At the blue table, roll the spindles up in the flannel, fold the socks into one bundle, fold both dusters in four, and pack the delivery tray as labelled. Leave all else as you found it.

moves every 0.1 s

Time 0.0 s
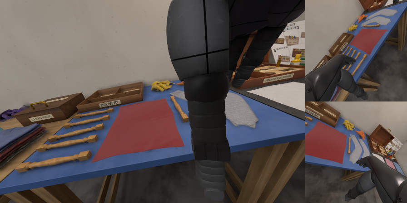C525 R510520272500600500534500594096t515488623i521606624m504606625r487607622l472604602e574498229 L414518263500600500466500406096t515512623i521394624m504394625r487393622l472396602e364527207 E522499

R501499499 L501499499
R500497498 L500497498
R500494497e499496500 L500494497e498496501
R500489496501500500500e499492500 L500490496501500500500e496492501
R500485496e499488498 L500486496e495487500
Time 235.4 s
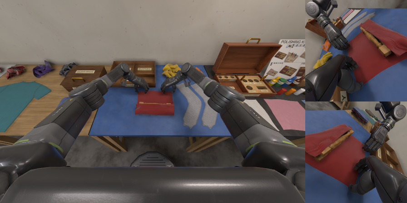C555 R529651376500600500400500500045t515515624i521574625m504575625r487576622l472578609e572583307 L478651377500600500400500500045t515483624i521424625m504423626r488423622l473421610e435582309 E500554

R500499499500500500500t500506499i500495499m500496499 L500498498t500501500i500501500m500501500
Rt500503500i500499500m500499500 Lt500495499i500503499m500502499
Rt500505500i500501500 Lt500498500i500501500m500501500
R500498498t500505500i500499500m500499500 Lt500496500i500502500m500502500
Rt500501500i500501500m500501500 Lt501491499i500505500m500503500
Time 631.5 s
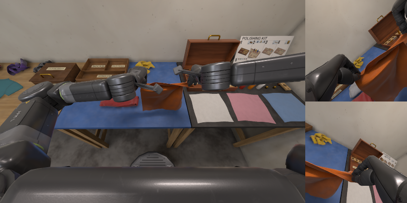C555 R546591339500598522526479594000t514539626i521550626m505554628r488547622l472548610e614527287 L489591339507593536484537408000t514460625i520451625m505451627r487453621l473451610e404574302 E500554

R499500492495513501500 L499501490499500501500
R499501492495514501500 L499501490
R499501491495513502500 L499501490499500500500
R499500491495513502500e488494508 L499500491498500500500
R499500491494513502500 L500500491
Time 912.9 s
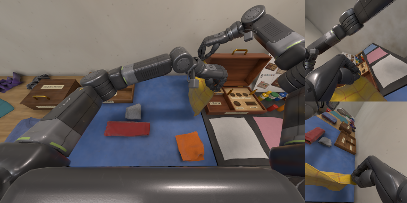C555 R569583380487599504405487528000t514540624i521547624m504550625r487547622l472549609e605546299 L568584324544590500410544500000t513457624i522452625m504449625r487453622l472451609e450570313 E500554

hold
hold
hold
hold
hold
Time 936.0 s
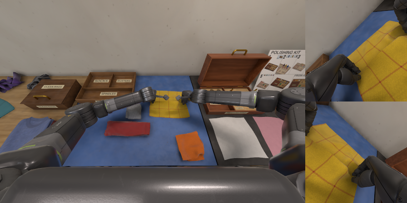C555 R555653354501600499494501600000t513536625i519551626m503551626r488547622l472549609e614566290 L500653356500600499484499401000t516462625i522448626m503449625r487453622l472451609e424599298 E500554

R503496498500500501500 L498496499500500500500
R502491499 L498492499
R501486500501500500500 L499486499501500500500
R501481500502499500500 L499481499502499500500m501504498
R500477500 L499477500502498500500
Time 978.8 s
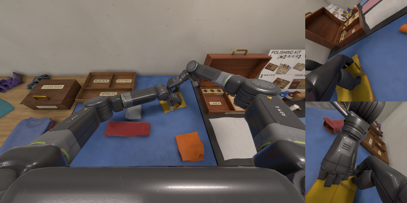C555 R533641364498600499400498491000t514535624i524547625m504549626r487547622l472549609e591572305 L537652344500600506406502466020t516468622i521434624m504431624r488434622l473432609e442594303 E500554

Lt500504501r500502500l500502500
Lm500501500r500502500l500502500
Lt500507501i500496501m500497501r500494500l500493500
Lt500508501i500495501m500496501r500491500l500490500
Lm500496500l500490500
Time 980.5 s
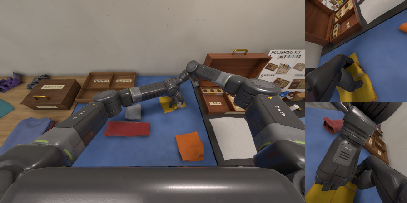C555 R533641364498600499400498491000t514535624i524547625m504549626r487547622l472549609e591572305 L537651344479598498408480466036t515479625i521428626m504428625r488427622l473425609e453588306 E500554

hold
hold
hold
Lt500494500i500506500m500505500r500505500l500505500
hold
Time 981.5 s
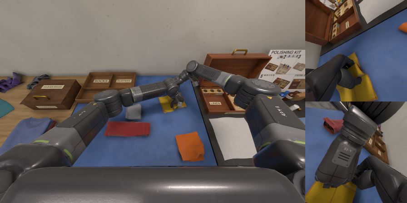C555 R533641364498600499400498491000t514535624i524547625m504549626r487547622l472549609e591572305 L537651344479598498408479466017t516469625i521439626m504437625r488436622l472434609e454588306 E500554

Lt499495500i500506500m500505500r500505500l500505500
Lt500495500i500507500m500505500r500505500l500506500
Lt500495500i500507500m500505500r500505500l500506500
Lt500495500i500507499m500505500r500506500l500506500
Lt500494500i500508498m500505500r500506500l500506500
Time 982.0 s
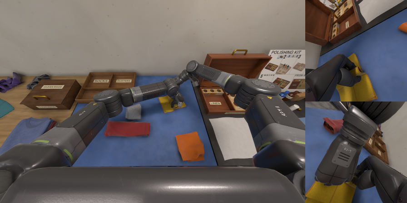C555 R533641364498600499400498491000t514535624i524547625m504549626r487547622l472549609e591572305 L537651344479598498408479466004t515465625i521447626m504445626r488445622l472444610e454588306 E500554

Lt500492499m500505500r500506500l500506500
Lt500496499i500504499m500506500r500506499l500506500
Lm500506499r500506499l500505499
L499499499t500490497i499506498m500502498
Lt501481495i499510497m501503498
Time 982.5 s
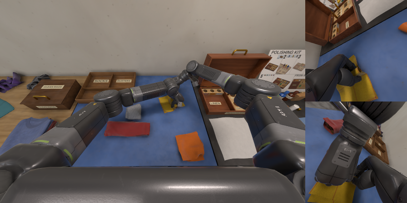C555 R533641364498600499400498491000t514535624i524547625m504549626r487547622l472549609e591572305 L537651344478598498408479467002t515465626i521448626m504449626r487452622l472450609e454588306 E500554

Lt502474491i498513495m501505497
Lt502472490i498515494m501506497
hold
L499500499
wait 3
L498500499
L499501499
hold
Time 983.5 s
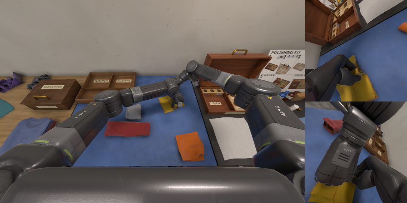C555 R533641364498600499400498491000t514535624i524547625m504549626r487547622l472549609e591572305 L537651344479598498408479467001t514464626i519448626m504448626r487451622l472450609e455588306 E500554

hold
hold
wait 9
R499495499 L497497499501501498500
R499491499 L496493498502503496500
R499489499 L496490498502503496500
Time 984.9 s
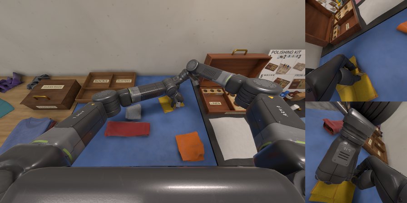C555 R532639364498600499400498491000t514535624i524547625m504549626r487547622l472549609e591571305 L536650344482598500407482469001t514464626i519448626m504448626r487451622l472450609e452588306 E500554

R500489499 L497489498501503496500
R500489499 L497488498501503496500
R500489499 L498488498501504496500
R499489499501499500500 L497489498502503496500
R499488499 L497489498501503495500
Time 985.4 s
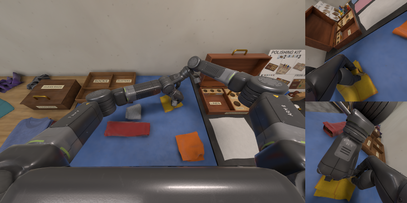C555 R533634364498600500401498490000t514535624i524547625m504549626r487547622l472549609e593569304 L536645343489599503404490475001t514464626i519448626m504448626r487451622l472450609e447588307 E500554

R499488499 L497489498500503496500
R499488500500500499500 L498489498500503497500
R500488500 L498488498501503498500
R500488499 L497489498500503498500
R500488499 L497488498500503497500
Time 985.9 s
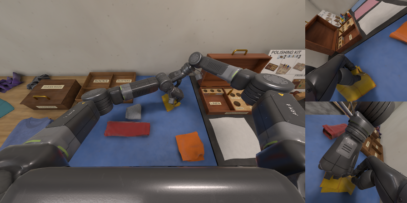C555 R533628364499600500400499490000t514535624i524547625m504549626r487547622l472549609e594566304 L535639343494600504402494481001t514464626i519448626m504448626r487451622l472450609e443587307 E500554

R499487499 L498488498500503497500l501501500
R499487500500499499500 L498488499500503497500
R499487500e499490502 L498488499500503498500
R499487499 L498487498500503498500
R499487499 L498488498500503497500e495494502
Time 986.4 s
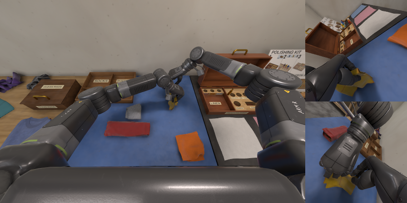C555 R533622364499600500401499489000t514535624i524547625m504549626r487547622l472549609e595562305 L535633343498600504401499487001t514464626i519448626m504448626r487451622l472450609e441585308 E500554

R499492499500500499500 L498492498e496495502
R499496499 Le499499501
L499499499
hold
hold
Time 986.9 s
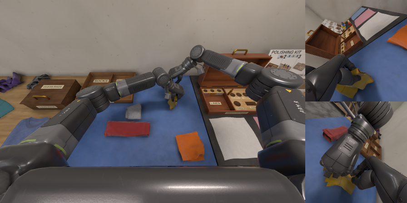C555 R533621364500600500401500490000t514535624i524547625m504549626r487547622l472549609e595561305 L535631343500600504401500488001t514464626i519448626m504448626r487451622l472450609e440584308 E500554

hold
hold
hold
hold
hold
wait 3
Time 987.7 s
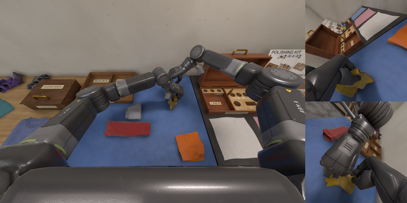C555 R533621364500600500401500490000t514535624i524547625m504549626r487547622l472549609e595561305 L535631343500600504401500488001t514464626i519448626m504448626r487451622l472450609e440584308 E500554

R495499499501500497500 L496500499501500496500
R491500499501500493500 L494500499501499492500
R489500499501500491500 L492500498501499489500
R490500499501500491500 L492500498501500489500
R490500499502500492500 L492501499501500489500
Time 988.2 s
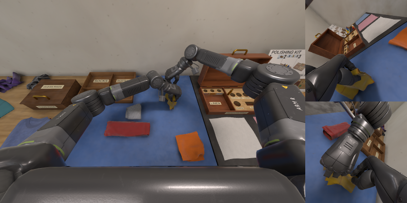C555 R529621364511599501401511490000t514535624i524547625m504549626r487547622l472549609e591559307 L533632343513599505402514488001t514464626i519448626m504448626r487451622l472450609e433589305 E500554

R491501499502500492500 L493501499502500489500
R491501499501499491500 L493501498502499490500
R491500499501499491500 L493501498501499490500
R490500499501500492500m501493497 L493500499501500489500
R491500499501500492500 L494501499501500490500
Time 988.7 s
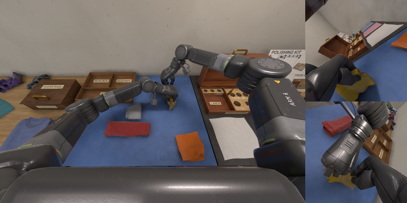C555 R526622364525597503404525490000t514535624i524547625m504549626r487547622l472549609e584556310 L531632343529595507405530488001t514464626i519448626m504448626r487451622l472450609e426596300 E500554

R495499499 L496500499501500494500
Rt503522492
R501499499
hold
hold
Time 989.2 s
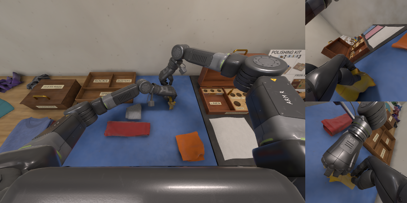C555 R524622364530595504405530490000t514535624i524547625m505549626r487547622l472549609e582555311 L530633343536593508408537489001t514464626i519448626m504448626r487451622l472450609e424598298 E500554

hold
hold
hold
hold
hold
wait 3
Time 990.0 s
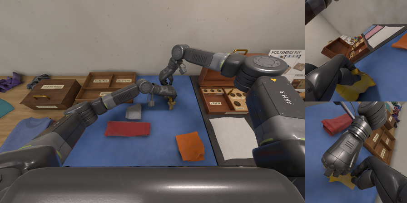C555 R524622364530595504405530490000t514535624i524547625m505549626r487547622l472549609e582555311 L530633343536593508408537489001t514464626i519448626m504448626r487451622l472450609e424598298 E500554

R495502499500500498500 L495502498500499498500
R490505499500500497500 L490505498500499497500
R487506499500500497500 L487507498500500497500
R486505499501500497500 L487506499500500497500
R485505499501500497500e484499504 L486506499500499496500
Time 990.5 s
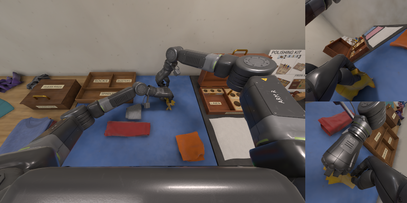C555 R519626364535594504407535490000t514535624i524547625m505549626r487547622l472549609e577556313 L525636343540591508410541488001t514464626i519448626m504448626r487451622l472450609e421601295 E500554

R485505499501500497500e483500504 L486506498501499496500
R484505499500500497500e480501504 L485506498501500496500
R484506499500500497500 L484507499500500496500
R484507500501500497500 L485507499500500496500
R486508499501500497500 L486508498501500496500
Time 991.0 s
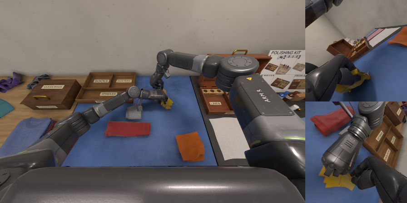C555 R511630364540592504409540491000t514535624i524547625m505549626r487547622l472549609e567557315 L518640343547588509413548489001t514464626i519448626m504448626r487451622l472450609e416605288 E500554

R486508499501500497500 L487508498501500496500
R487507499500500497500 L488508499500499496500
R492504499500499498500 L493505499
hold
hold
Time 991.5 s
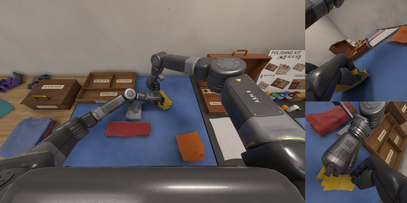C555 R507633364543590505410543490000t514535624i524547625m505549626r487547622l472549609e561559315 L514642343551586510415552489001t514464626i519448626m504448626r487451622l472450609e414608284 E500554

hold
hold
hold
hold
R495503499 L495504499500500499500
R491508500500500499500 L490509499
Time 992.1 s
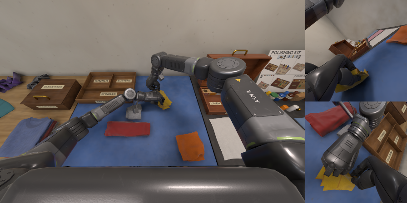C555 R506634364543590505410543490000t514535624i524547625m505549626r487547622l472549609e560559315 L513643343551585510415552489001t514464626i519448626m504448626r487451622l472450609e414609283 E500554

R489510499 L488510499501500498500
R489509499501500498500 L488509499
R489508499 L489509499500500498500
R490507499501500499500 L491508499500500498500
R492507499500500499500 L492508499
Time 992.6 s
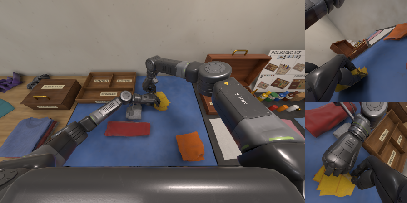C555 R500639364545589505411545491000t514535624i524547625m505549626r487547622l472549609e552563315 L507648343554584510417555490001t514464626i519448626m504448626r487451622l472450609e413611279 E500554

R493507499500500498500 L493507499501499498500
R495503499 L496504499
hold
L501499499500500500500
hold
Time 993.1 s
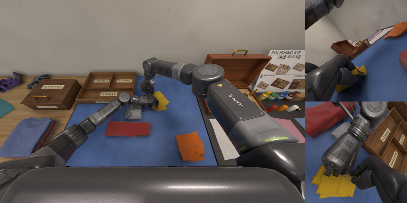C555 R498641364547588505412547491000t514535624i524547625m505549626r487547622l472549609e548565314 L505650343555583511418556490001t514464626i519448626m504448626r487451622l472450609e413613277 E500554

Lt503474490
R501499500 L500499499t502482493i501508497m500501498r500496500l499496500
L500498499t501498497i502493500m500491499r500487500l499489501
Re500506499 L499497499t501510499i502485500m500488500r500483500l499483501
L499496499t501512499i501484500m500488500r501488500l501486500
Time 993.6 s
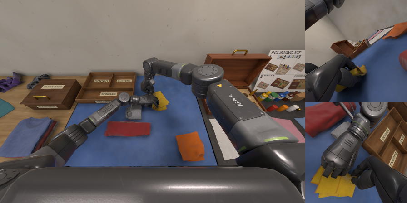C555 R498641365547588505412547491000t514535624i524547625m505549626r487547622l472549609e548565314 L505650343555583511418556490007t514464624i521443626m504441625r487440622l471440610e413613277 E500554

L498496499t501513500i500485499m500489500r500492499l501492499e496496503
Re500505499 L498495499500500500500t500505500i500495499m500494500r500495500l501494499e496495503
L497495500l501497499
R500500498 L497495499t500499500r500498500
R499501499 L495493498499500501500
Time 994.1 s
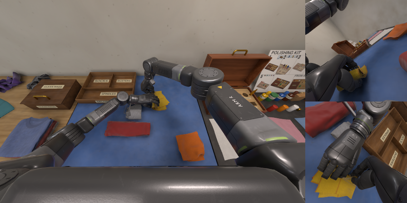C555 R498641365547588505412547491000t514535624i524547625m505549626r487547622l472549609e548567314 L503648343555583511418556490029t515475624i521431625m504431625r487431622l473429609e410611278 E500554

R498503499500499501500 L492492496
R497504499500499502500 L490492494500500501500
R496505499 L491492492500500501500
R496505499 L494493490500499502500
R496506498500500501500 L497495488
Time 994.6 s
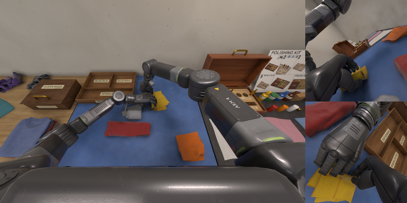C555 R496644365545589505411545490000t514535624i524547625m505549626r487547622l472549609e545569313 L499645340553584510417554489029t515475624i521431625m504431625r487431621l473429609e404609276 E500554

R496506498 L498495485500499501500
R497506499 L499495483500498501500
R497506500 L500495480500498501500
R496507499500500501500 L500496477500498501500
R495507498 L500497475500499501500
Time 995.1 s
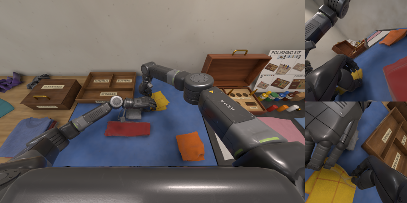C555 R493648365544590505411544490000t514535624i524547625m505549626r487547622l472549609e541572312 L498643330551585512416552486029t515475624i521431625m504431625r487431621l473429609e397607271 E500554

R496506499 L501497476500499501500
R498504499 L501498485
L501499494
hold
hold
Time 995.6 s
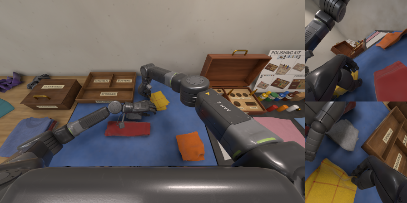C555 R492650365544590505411544490000t514535624i524547625m505549626r487547622l472549609e539574311 L498642324550586512416552485029t515475624i521431625m504431625r487431621l473429609e394606268 E500554

hold
hold
R502498499 L502499499
Le499497504
R502499499
L501499500
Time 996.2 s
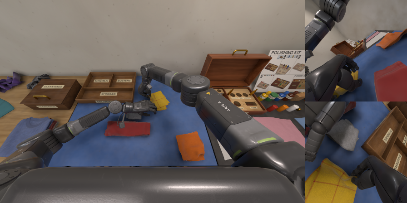C555 R492650365544590505411544490000t514535624i524547625m505549626r487547622l472549609e539573311 L498642324550586512416552485029t515475624i521431625m504431625r487431621l473429609e394605269 E500554

hold
Rr500501500 L501499499500499501500
R500499499500501501500t502514495i497496498m500500498r499507501l499506501 L499497498499498502500
R500498499t501499499i499511501m499510500r499520503l498513501 L496494497499496502500
R500497499500500501500t501488500i500524502m499521500r500520500l500525500 L494491497499496503500
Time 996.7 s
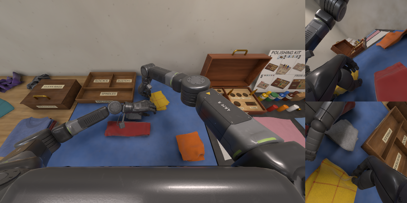C555 R492650365543590504410543491000t513535624i522549625m504552625r486554623l471555610e539573311 L497641324548587513415550482029t515475624i521431625m504431625r487431621l473429609e392604269 E500554

R499497499t502485500i499522500m500519500r500518499l501519499 L491490496499496503500
R499497499i498515500m500512500r501509498 L489490496499495503500
R499496498500500501500t500495500i498507499m500506500r501506499l501504499 L487490495499495503500
R499495499i499502500 L486489495499496503500
R499495499500501501500 L485488495498495503500
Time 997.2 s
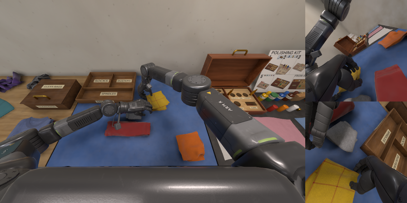C555 R491649365542591504410542490035t515521624i521572626m504572626r488572622l472574609e540573311 L490637322542589515414545474029t515475624i521431625m504431625r487431621l473429609e386598267 E500554

R499492499500501504500 L483487495498492504500
R499489499500501507500 L479486494497490505500
R500485499499501509500 L476484493497489505500
R500484498499500509500 L472484493496488505500
R500485498499500509500 L471485493496488505500
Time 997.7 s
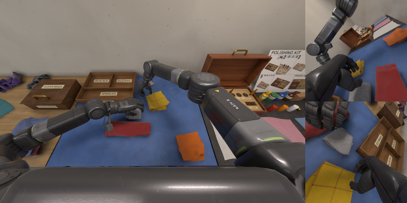C555 R490643365531595503405531491036t515522624i521572626m504572626r488573622l472575609e548572313 L477629320532593517418536456029t515475624i521431625m504431625r487431621l473429609e377590259 E500554

R500486497499501509500 L471486493497488506500
R504489496499502509500 L473488493497488505500
R508492494500502510500 L475490494497489504500
R513494490500502511500 L476492495496490504500
R518494486499501511500 L476492495496490504500
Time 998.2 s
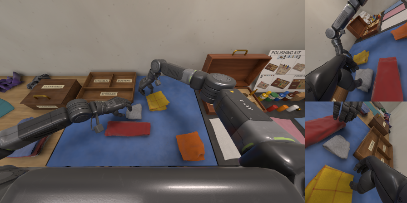C555 R491638362514599502401514494035t515522624i521572626m504572626r488573622l472575609e563573313 L462624317520597516426526438029t515475624i521431625m504431625r487431621l473429609e370580250 E500554

R523494483499501511500 L475492495497489504500
R525495480499502511500 L476493495497489504500
R528496478499502511500 L476495495497490504500
R529498478499502510500e544507481 L478496495497491503500
R519499485 L487497497498494502500
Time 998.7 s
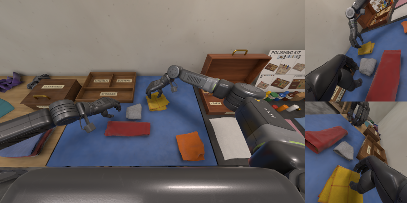C555 R504636352494600500400494497035t515522624i521572626m504572626r488573622l472575609e587578305 L448621315511598514438518423029t515475624i521431625m504431625r487431621l473429609e365567244 E500554

R507499494
hold
hold
hold
R502499499500500501500
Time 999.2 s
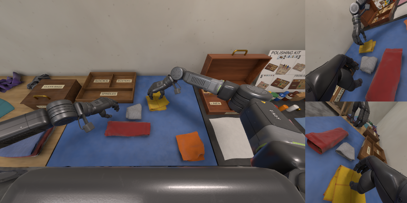C555 R505636351493600500400493497035t515522624i521572626m504572626r488573622l472575609e590578304 L447621314510599513440517422029t515475624i521431625m504431625r487431621l473429609e365566243 E500554

hold
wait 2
L501499499
hold
hold
R505504494500504500500t500495501i500505500m500505500r500505500l500505500
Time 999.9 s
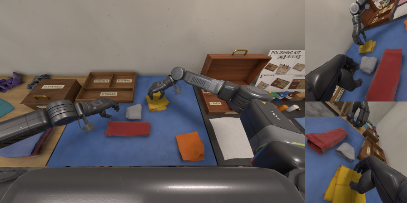C555 R505636351492600500400492497035t515522624i521572626m504572626r488573622l472575609e590578304 L447621314510599513440517422029t515475624i521431625m504431625r487431621l473429609e365567243 E500554

R508509489500507501500t500489501i500511500m500511500r500510500l500511500
R510512487500509502500t500486500i500514500m500514500r500513500l501511501
R510510489501509502500r500510500
R509510490500509502500l501502500
R507510491500509502500l500502499
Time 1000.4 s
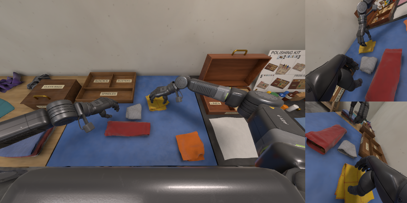C555 R509641346490600501401490510063t515508624i521586626m504586626r488586622l473587610e598581298 L447621314510599513439517422029t515475624i521431625m504431625r487431621l473429609e364567243 E500554

R505511493500509501500
R504510495500509501500
R503509497
R503509498
R502509499
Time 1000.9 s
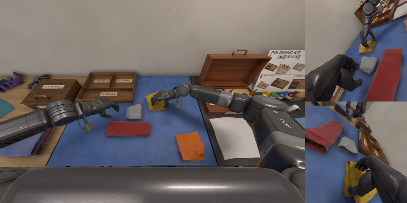C555 R511648343489599503403488523065t515507624i521586626m504587626r488587622l473585610e601583295 L447621314510599513440517422029t515475624i521431625m504431625r487431621l473429609e364567243 E500554

R501508499
R501508499
R501507499
R501504499
hold
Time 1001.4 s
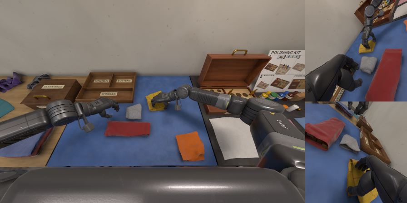C555 R511652343489599502403488523065t515507624i521586626m504587626r488587622l473585610e600585294 L447621314510599513440517422029t515475624i521431625m504431625r487431621l473429609e364567243 E500554

R501500500
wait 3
R500500499500499500500t500497500i500503500m500503500r500503500l499506498
R498501498500497500500t501490500i500509500m500508500r500508500l499509497
R498501498500496500500t501482499i500513500m500513500r500512500l499513495
R498501498500495499500t501482498r500510500
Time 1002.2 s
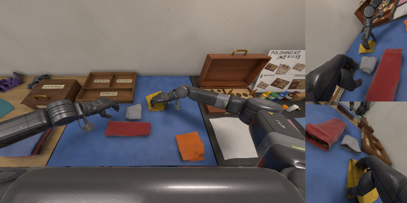C555 R511652343489599502403489521074t515503625i521592626m504592626r488592622l473590609e599585295 L447621314510599513440517422029t515475624i521431625m504431625r487431621l473429609e364567243 E500554

R498501498500494499500t501485497i500506499r500506500l499509496
R498501498500494500500r500503500
R499501498500494500500
R498500497500494499500t500499500m501501500
R497500497500495499500t500501500e495497505
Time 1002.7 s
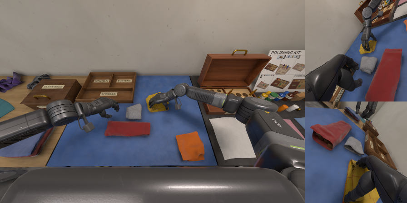C555 R509652342490600501401490510096t516486622i521601625m504600626r488601622l472599605e597586296 L447621314510599513440517422029t515475624i521431625m504431625r487431621l473429609e364567243 E500554

R497500498500495499500t500503501m501501499
R498500498500494499500t500505501
R497500497500494500500t499505502
R498499498t499506502m499499500
Rt499506502
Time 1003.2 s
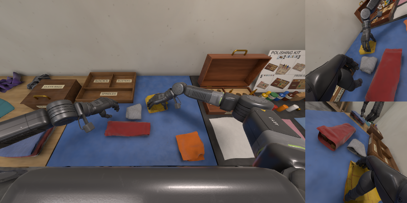C555 R508652341492600500400492500096t515489623i521601625m504601625r488601622l472599605e595586298 L447621314510599513440517422029t515475624i521431625m504431625r487431621l473429609e364567243 E500554

R501500499500500500500t500506502
Rt500505501
Rt500505501
hold
R501499500
